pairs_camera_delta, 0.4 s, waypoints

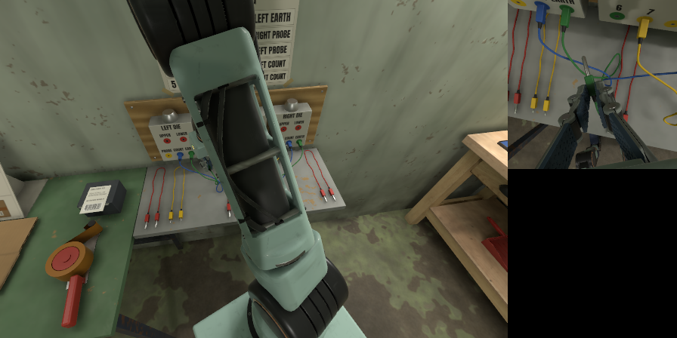R -158 -13 784, -17 46 87, 83 -41 38, 12. Camera 749, 0 -67 -74

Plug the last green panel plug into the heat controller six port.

position x=+7 y=-19 z=+56 rotation rx=+0.1 ry=+15.9 rz=+17.8 grip=-12
